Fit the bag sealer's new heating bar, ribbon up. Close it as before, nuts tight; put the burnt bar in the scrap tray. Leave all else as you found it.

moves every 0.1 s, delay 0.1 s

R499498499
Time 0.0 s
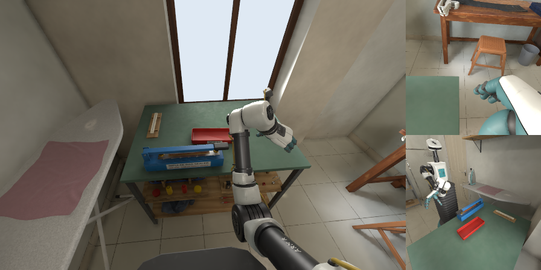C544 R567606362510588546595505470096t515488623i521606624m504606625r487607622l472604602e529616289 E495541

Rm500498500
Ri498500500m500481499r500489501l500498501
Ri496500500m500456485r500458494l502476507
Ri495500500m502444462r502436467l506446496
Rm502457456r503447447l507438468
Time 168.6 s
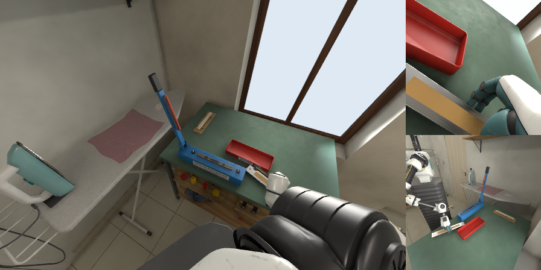C546 R586690345500600500574500568047t515514625i524577625m506577625r490543556l478542551e596600264 E467546

Rm500503500r500499502l500499501
Rt500499500r500498504l500498504
R499498500t500501500i500501500r500497505l501497504
Rr500499506l501499505
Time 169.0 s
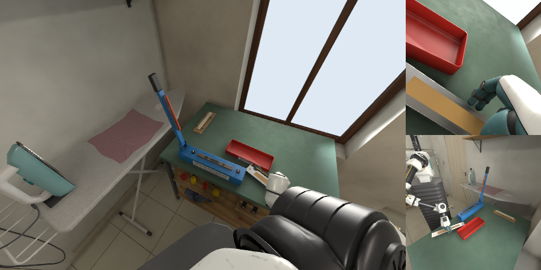C546 R586690345500600500574500568054t515511625i524580625m506581625r490542558l478540553e596600264 E467546

R499497500
R499492500r500500504l500500503
R498486501l500499502
R493483503500499500500r500500502l500500502
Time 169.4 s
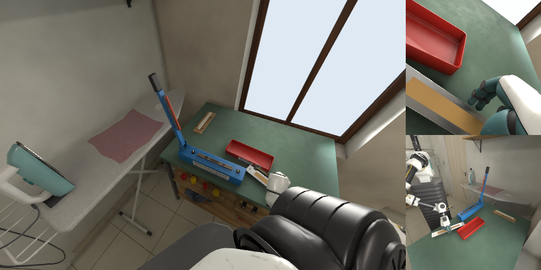C546 R586688345500600500574500568053t515512625i524581625m506581625r490541564l479539557e596599264 E467546

R487485505500498500500r500500502
R477491509500497500500
R471496511500496500500
R471498511500497500500
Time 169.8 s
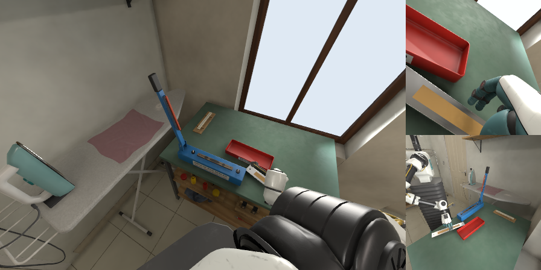C546 R580684347500600500572500570053t515512625i524581625m506581625r490540566l478539559e598596267 E467546

R478498508500497500500
R487498505
hold
hold
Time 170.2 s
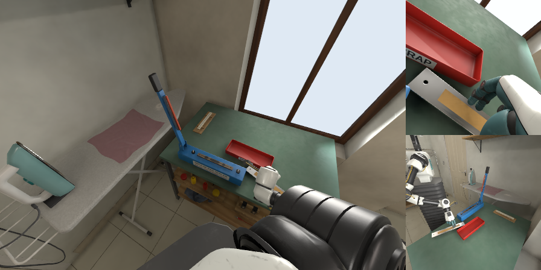C546 R574684350500600500569500572053t515512625i524581625m506581625r490540566l478539559e592604265 E467546

hold
Rt500499500i499502500
Rt500494500i498508501m499489495
Rt500486501i495516501m499473481
Rt500479499i494519499m499467462
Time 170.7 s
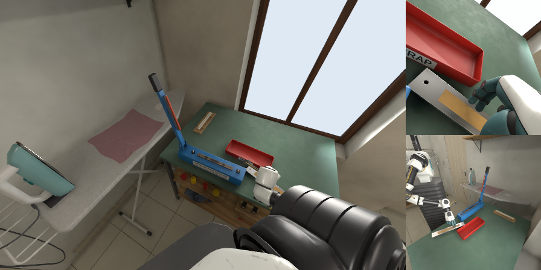C546 R574684350500600500569500572056t515509625i523586626m506575623r490540566l478540559e592604265 E467546

Rt501481498i494516497m500474460
Ri498509498m500490471
Ri497505499m501496488
Rm501499494
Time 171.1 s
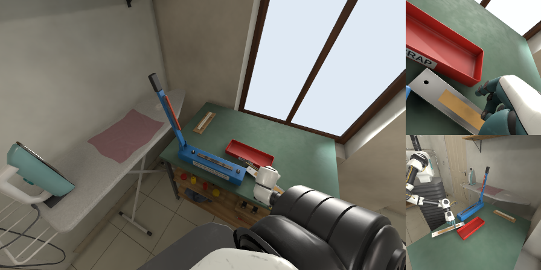C546 R574684350500600500569500572071t515489623i517605624m505544580r490540566l478540559e592604265 E467546

Rm501499496
R498495501t500511501i500489501
R497488501501500499500i500488501
R491478502505499497500t499513501i500487500
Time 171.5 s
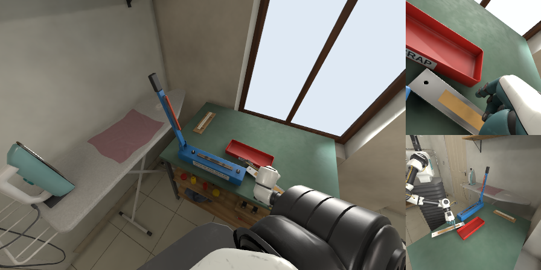C546 R573683350500600501569500572063t516493624i515599625m506543575r490540566l478540559e592604265 E467546

R482469505510497495500t500510497i500488490
R470466508515496494500t500511490i500487484
R460467512518495494500t501513483i501489484
R452472515519494495500t500510485i501491490
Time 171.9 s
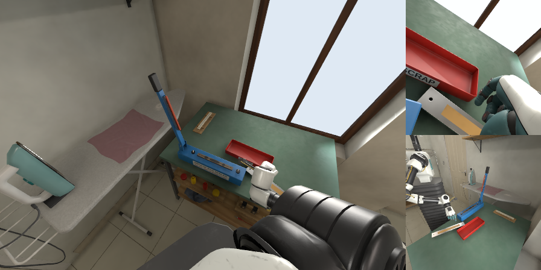C546 R566672352506599515566485573038t516509619i515580613m506543575r490540566l478540559e592604263 E467546

R447477518517493497500t501511491i502491497
R446483520512492499500t499503498i500499499
R446486521507492502500t500505498i500497499m500500498r500500498l501500499
R447489522500492503500t500503499i500497500m500500499r500499500l501500501
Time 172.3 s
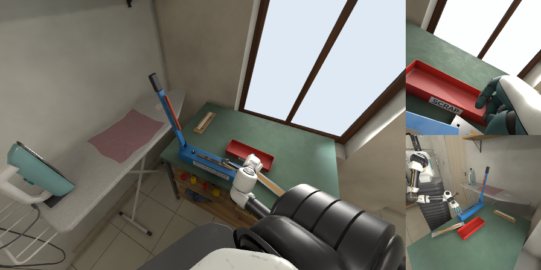C546 R547664360507594534559468574024t516519607i517573608m506543575r490540566l478540559e574620257 E467546

R446491523493492503500t501504499
R446496524487493503500m500500501r500500501
R445500525482493502500t501503500
R449508524480494501500t500503499i500496499m500500499r500501499l500500499
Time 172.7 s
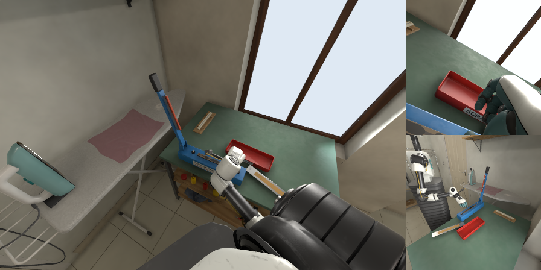C546 R527662368500597525552479582018t517523606i517569608m506543574r490540566l479539560e554629263 E467546

R456517520481495499500t500501500i500501500m499500500r500500499l500499500
R468523514485496499500i500501500m500500501
R483522507491497499500m500500501
R494515502r500500501
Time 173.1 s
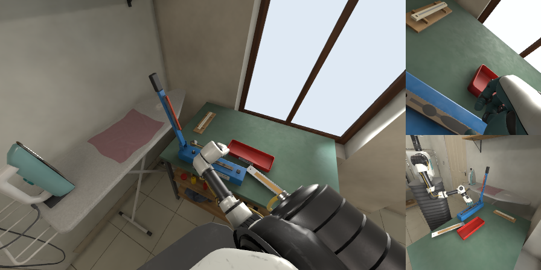C546 R512669374500600502547498588017t517524606i517569607m506543574r490540566l479539560e534631276 E467546

R499507499499500500500
hold
hold
hold
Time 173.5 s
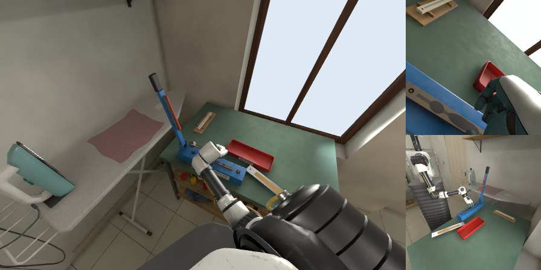C546 R512672374500600500546500589017t517524606i517569607m506543574r490540566l479539560e531631278 E467546

R500506499
R500514498500499500500
R500520498
R499518499
R499512499
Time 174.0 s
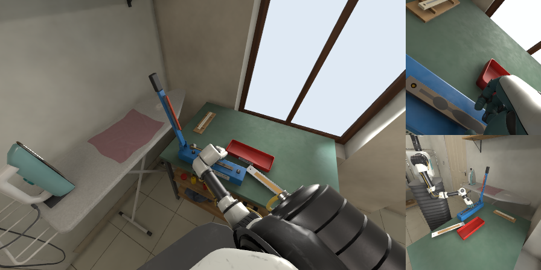C546 R512677374500600500546500589017t517524606i517569607m506543574r490540566l479539560e532631278 E467546

hold
hold
hold
Rt501505500i501496501
hold
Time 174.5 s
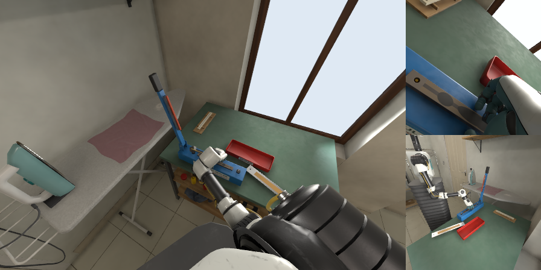C546 R512680374500600500546500589017t517524606i517570607m506543574r490540566l479539560e532631277 E467546

Ri500496501
Ri500495500
Rt500501500i500495500
Rt499497500i500495500
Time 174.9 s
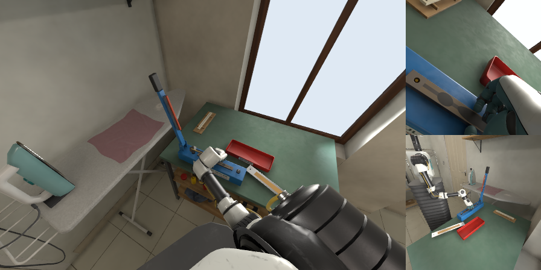C546 R512680374500600500546500589010t518529606i518565607m506543574r490540566l479539560e532631277 E467546

Rt500498500i500500501
Rt500501499i500499499m500500499r500500499l500501499
Rt500504499i500498499m500500497r500500497l501500497
hold
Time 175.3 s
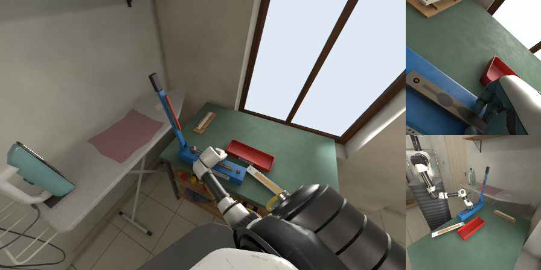C546 R512680374500600500546500589009t517529606i518562607m506543574r490540566l479539559e532631277 E467546

Rt500503499i500496499m500500497r500500497l501500497
Rm500500497r500500497l500500497
Ri501496499m500500497
Rm500500497r500500497l500500498
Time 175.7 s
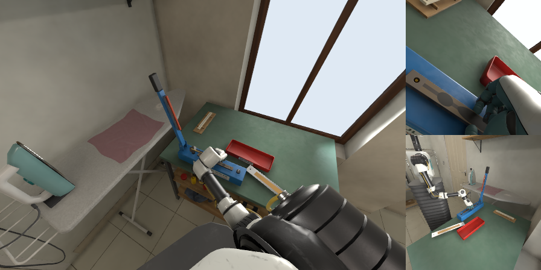C546 R512680374500600500546500589007t517531606i518562607m506543570r491540562l479539556e532631277 E467546

Rt500502499m500500497r500500497l500501498
Rm500500497
hold
R500498500m500501498r499501499l500501499
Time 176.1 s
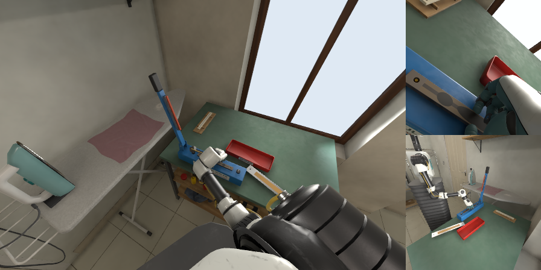C546 R512680374500600500546500589007t518531606i518562607m506543566r491540559l479540553e532631277 E467546

R500493500
R500488500
R499483500i500495498r500502499l500501499
R499483499
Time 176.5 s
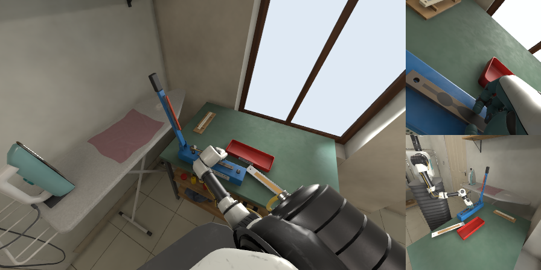C546 R512677374500600500546500589007t518531606i518562608m506544565r490541558l478541553e532631277 E467546

R499487500
hold
hold
R499499499
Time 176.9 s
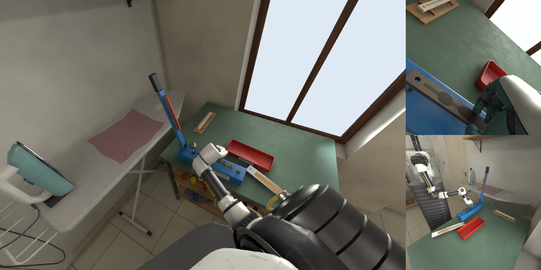C546 R512674374500600500546500589007t518531606i518562608m506544565r490542557l478541552e532631278 E467546

hold
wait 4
R500491499501500500500
R504484500503500501500
R515476504508501501500
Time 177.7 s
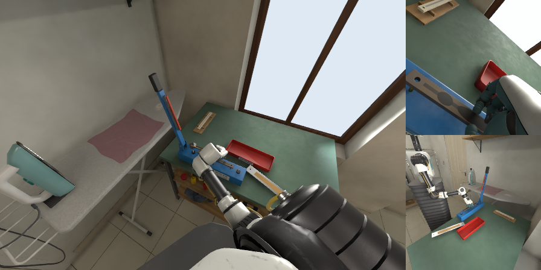C546 R512672374500600501546499589007t518531606i518562608m506544565r490542557l478541552e532631277 E467546

R528475508512502501500
R541479512516502500500
R549487515517502499500
R553494518515502498500
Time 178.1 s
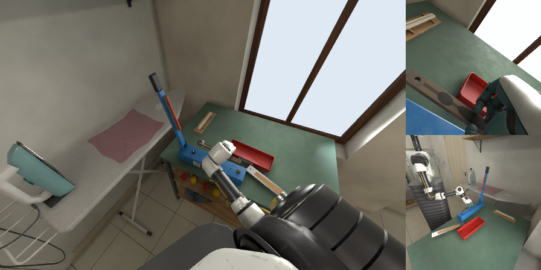C546 R523665378499599517548485587007t518531606i518562608m506544565r490542557l478541552e543631276 E467546

R553499519510503498500
R552504520503503498500
R552508520496503498500
R552513521489503499500
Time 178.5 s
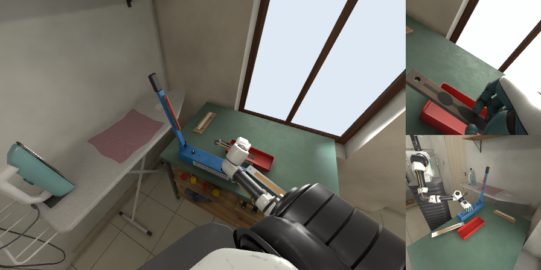C546 R544665386502596527550475583007t518531606i518562608m506544565r490542557l478541552e563624278 E467546

R551517521485503500500
R543523519483502502500
R533527515485501503500
R520526509489501502500
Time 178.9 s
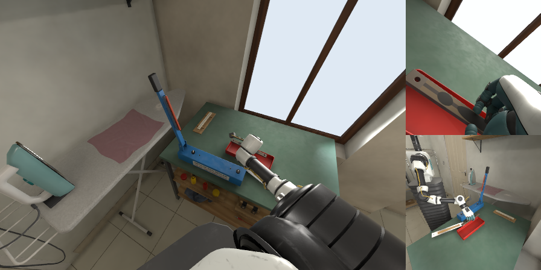C546 R562674393501600508553493585007t518531606i518562608m506544565r490542557l478541552e571616289 E467546

R509520504494501501500
R502511500
hold
hold
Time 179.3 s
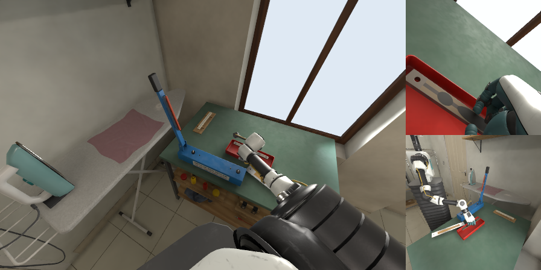C546 R566681395500600500553500585007t518531606i518562608m506544565r490542557l478541552e567616295 E467546

hold
R499498500
R499502500
R498509500
R498518499500499500500
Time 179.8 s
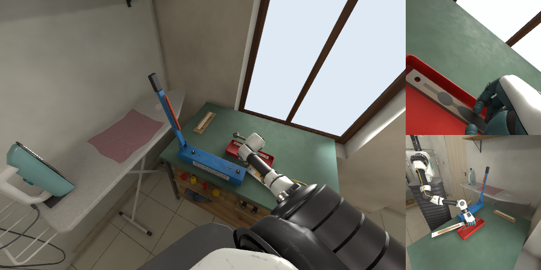C546 R566681395500600500553500585007t518531606i518562608m506544565r490542557l478541552e566616295 E467546

R498525499
R498526499500499499500
R498524499
R499516500
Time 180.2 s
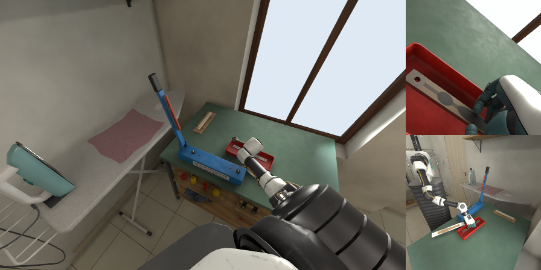C546 R566690395500600500553500585007t518531606i518562608m506544565r490542557l478541552e561619296 E467546

R499507499500500500500
hold
hold
R500499499
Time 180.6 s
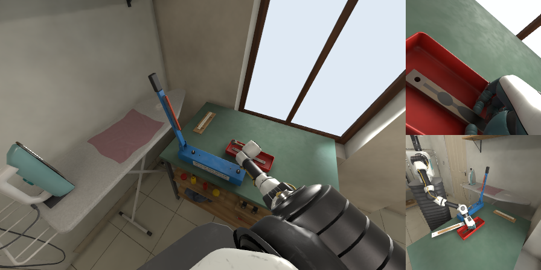C546 R566695395500600500552500585007t518531606i518562608m506544565r490542557l478541552e557620297 E467546

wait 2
Ri501496498
Rt500501500i500499500
Rt500499500i500501500
Rt500496501i500503500
hold
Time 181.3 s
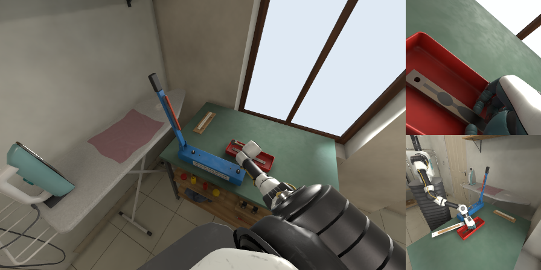C546 R566695395500600500552500585007t518531607i518562608m506544565r490542557l478541552e557620297 E467546

Rt500497500
hold
Ri499504500
Rt499496500
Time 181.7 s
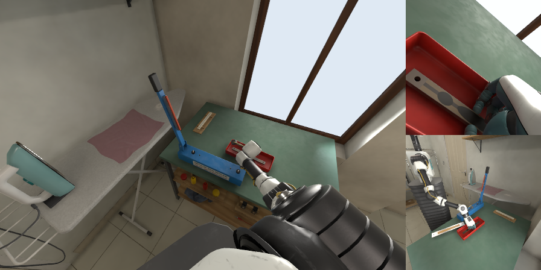C546 R566695395500600500552500585008t518530606i518562608m506544565r490542557l478541552e557620297 E467546

Ri499505500
R500497499t499495500
R500490499t500494501i499505500
R500482500i499506500
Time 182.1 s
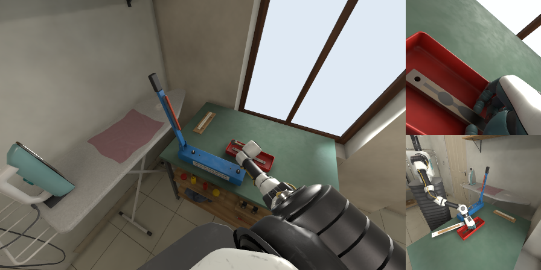C546 R566695395500600499552501585008t517530605i518563607m506544565r490542557l478541552e557620297 E467546

R499474500t500494501
R499471500t500501500i500499500m500500502r500500502l500500502
R496470502500497500500t500503500m500499505r500500503l501498503
R493471507501494500500m500499507r500499504l500499503
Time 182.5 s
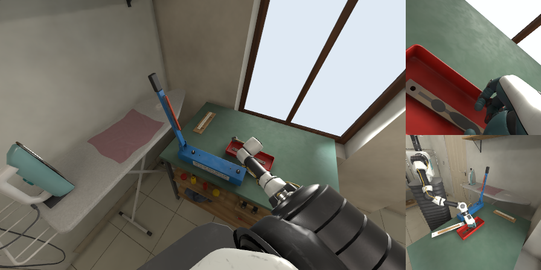C546 R566687395500600500552500585016t517525606i517568608m506544565r490542558l478542552e562618295 E467546

R483480519501487500500m500500506r500500504l501497503
R474489531501481500500t500501500i500499500m500500504r500500502l501498503
R466497539500477500500m500500503r500500502l501499503
R466501540499476500500r500500502
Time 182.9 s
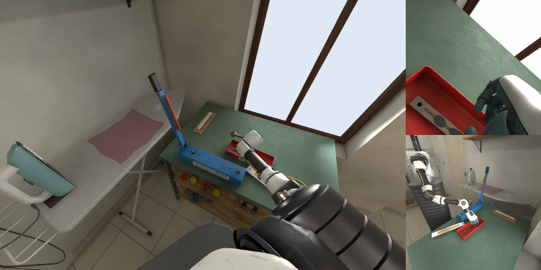C546 R560679402500600501539499592012t517528607i517566608m506544572r490542562l479539556e562616299 E467546

R471501534499481500500
R479498524500488500500r500500502l500500501
R489497510r500499501l500500501
R496497502l500500501
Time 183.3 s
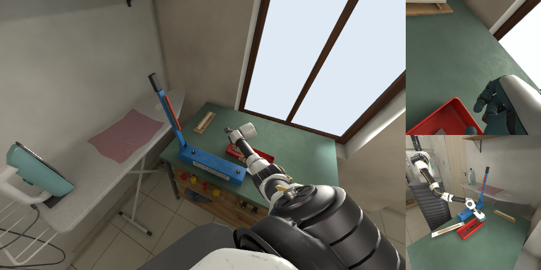C546 R550680414500600499515501599011t517528606i517566608m506543574r490542564l479539558e549613311 E467546

Rr500499501
hold
hold
hold
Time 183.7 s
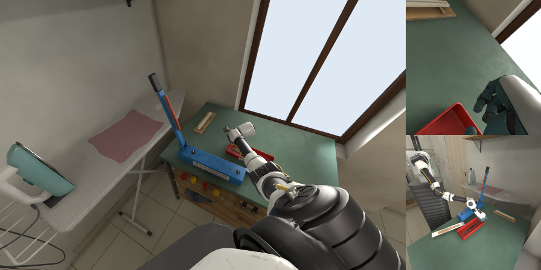C546 R549680415500600500514500599011t517528606i517566608m506543574r490541566l479539559e547613313 E467546

hold
R501497499
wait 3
R499498498
Rt500497504i500504506m500500504
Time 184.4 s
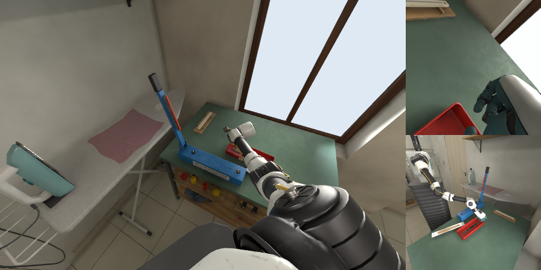C546 R549680415500600500514500599011t517528606i517566608m506543574r490541566l479539559e547613313 E467546

Rt500487514i498516515m499504522
Rt501475518i502530517m498527543
Rt499466512i505533510m499552545
Rt499472504i507523502m500557529
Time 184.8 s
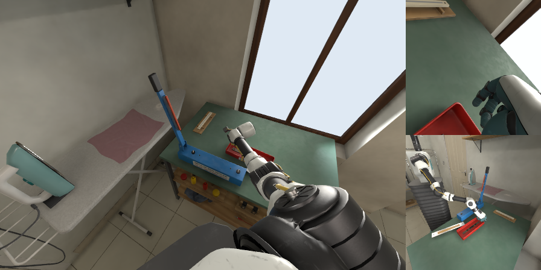C546 R549680415500600500514500599046t518511623i517589625m504554607r490541566l479539559e548613312 E467546

Rt497483499i505511498m502540509
Ri503503499m502519500
hold
R500497499t500506501i501495500m500494500
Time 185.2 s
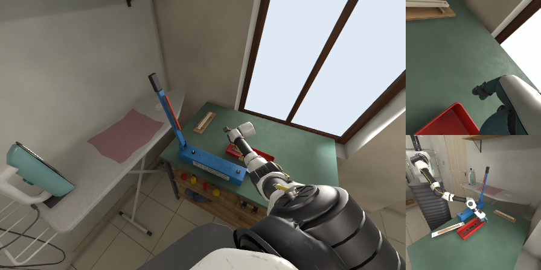C546 R549680415500600500514500599096t515488623i523603625m506605625r490541566l479539559e548613312 E467546

R500491499t500511501i500489500m500488500
R500484499t500515501m500488500
R500474498t500513500m500488500
R500469498t500512500i500493499m500488500
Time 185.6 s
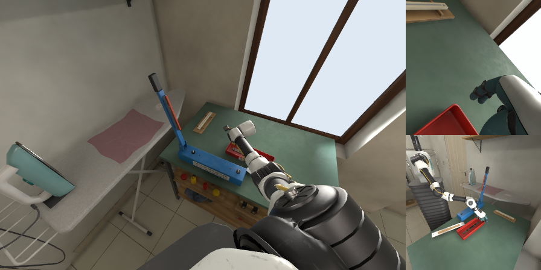C546 R549677415500600500514500599077t515501625i523592626m506594625r490541566l479539559e549613312 E467546

R499474499t500513500i500489500m500488500
R499484499t500513500i500488500m500488500
R499493499t500511500i500488500m500488500
Rt500499500i500499500m500499500
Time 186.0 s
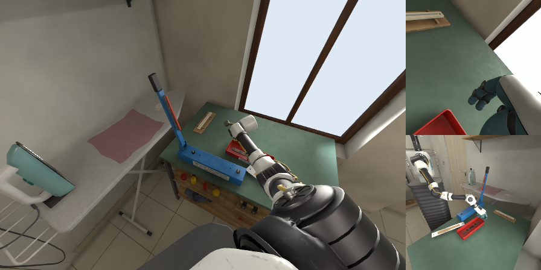C546 R549669415500600500514500599049t515516625i523581625m506579625r490541566l479539559e553612311 E467546

Rt500504499i500497499m500498499r500500499l500501499
Rt500502500i500495500m500497500r500500501l500500501
Ri500495500m500495500l500500501
Rt500502500i500496500r500500501
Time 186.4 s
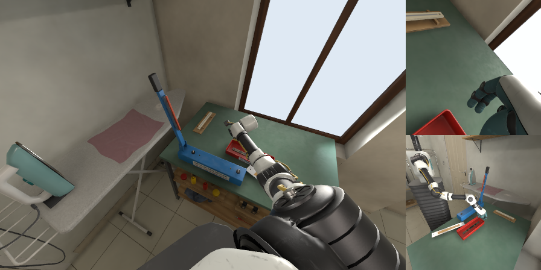C546 R549669415500600500514500599040t515520624i523575625m506575625r490540566l479539559e553612311 E467546

Rt500504500i500499500r500500499l500500499
Rt500499500i501500500r500500499l501500500
Rt500503500i500498500m500498500l500500499
Rt500499500i500499500m500499500l501500500e502503501
Re504507501
R500498498m500501500e506510501
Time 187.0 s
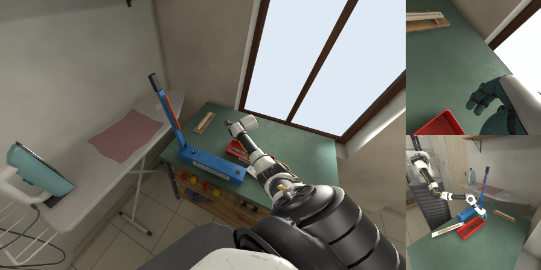C546 R549668415500600500514500599034t515522624i524572625m506571625r490540566l479539559e554612311 E467546

R500496499e508511501
Re508512502
Re509514502
Re510516502
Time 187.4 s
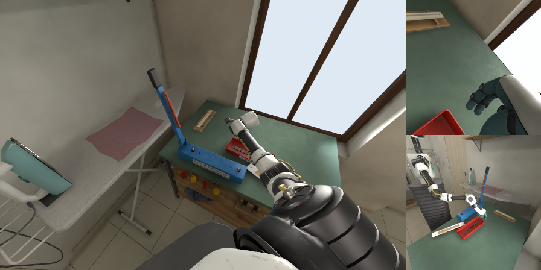C546 R549663415500600500514500599036t515521624i524572625m506572625r490540566l479539559e556611310 E467546

Re511516503
Re511517503
Re511516504
Re511516504
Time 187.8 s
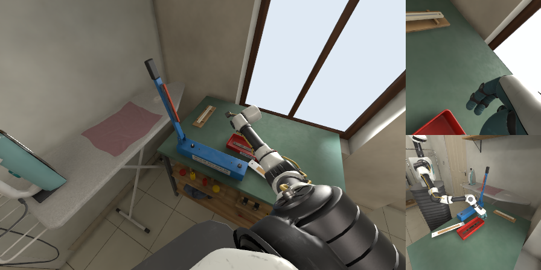C547 R550655414500600500514500599036t515521624i524572625m506572625r490540566l479539559e561609310 E467546

Re511515505
Re511514505
Re511513505
Re511513505
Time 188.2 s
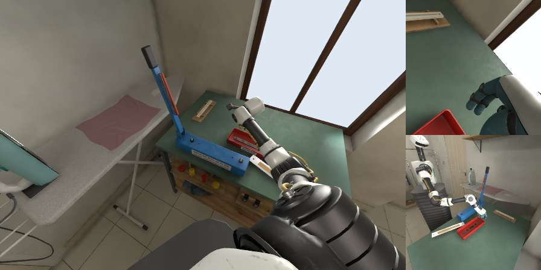C548 R551645413500600500514500599036t515521624i524572625m506572625r490540566l479539559e566606310 E467546

Re511512506
Re511512506
Re512511506
Re511509506
